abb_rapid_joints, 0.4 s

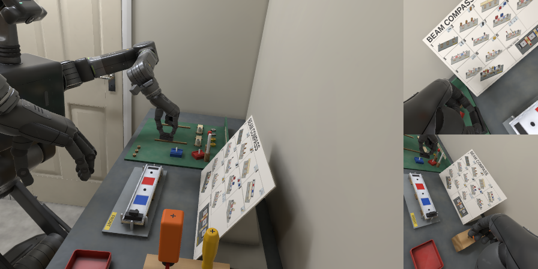R joints 108 57 -68 72 107 -92 -28, 519 -351 311, 0 0 -100, 64 77 0, 64, tips 14 7 124, 21 86 126, 4 87 126, -13 87 122, -27 89 109. L joints 117 44 -103 115 69 -80 83, 495 165 168, 0 0 -100, -99 -17 0, 10, tips 15 -30 125, 15 -65 126, 7 -45 63, -10 -43 56, -22 -42 51. Torso joints 265. Base. Camera 846 -651 593, -23 87 -43, 94 31 11
T_ROB_R: MoveAbsJ [107.7,56.9,-68.1,71.8,107.0,-92.5,-28.4], vmax, fine, tool0;
T_ROB_R: g_MoveTo 64.3;
T_ROB_R: Set_thumb [14.4,7.1,124.4];
T_ROB_R: Set_index [20.9,86.1,125.9];
T_ROB_R: Set_middle [3.8,86.6,125.5];
T_ROB_R: Set_ring [-12.8,87.1,121.5];
T_ROB_R: Set_little [-27.1,89.0,108.9];
T_ROB_L: MoveAbsJ [117.0,44.0,-103.1,115.0,69.4,-80.0,82.9], vmax, fine, tool0;
T_ROB_L: g_MoveTo 10.3;
T_ROB_L: Set_thumb [14.6,-29.6,124.6];
T_ROB_L: Set_index [14.9,-65.2,125.6];
T_ROB_L: Set_middle [6.5,-44.7,63.0];
T_ROB_L: Set_ring [-10.0,-43.4,55.9];
T_ROB_L: Set_little [-21.9,-41.9,51.0];
Set_torso [265.1];
Set_base [0.0,0.0,0.0];

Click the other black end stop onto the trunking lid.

T_ROB_R: MoveAbsJ [107.8,56.9,-68.0,71.8,107.0,-92.5,-28.3], vmax, fine, tool0;
T_ROB_R: g_MoveTo 64.0;
T_ROB_R: Set_thumb [14.7,6.7,124.3];
T_ROB_R: Set_index [20.9,86.0,125.9];
T_ROB_R: Set_middle [3.8,86.7,125.5];
T_ROB_R: Set_ring [-12.8,87.2,121.5];
T_ROB_R: Set_little [-27.5,89.0,109.0];
T_ROB_L: MoveAbsJ [111.5,34.9,-105.7,118.3,63.3,-83.5,100.7], vmax, fine, tool0;
T_ROB_L: g_MoveTo 0.0;
T_ROB_L: Set_thumb [15.9,-44.9,120.4];
T_ROB_L: Set_index [17.2,-50.0,121.3];
T_ROB_L: Set_middle [6.5,-44.8,63.0];
T_ROB_L: Set_ring [-10.1,-43.6,55.6];
T_ROB_L: Set_little [-21.5,-42.0,51.2];
Set_base [0.0,-0.1,0.0];
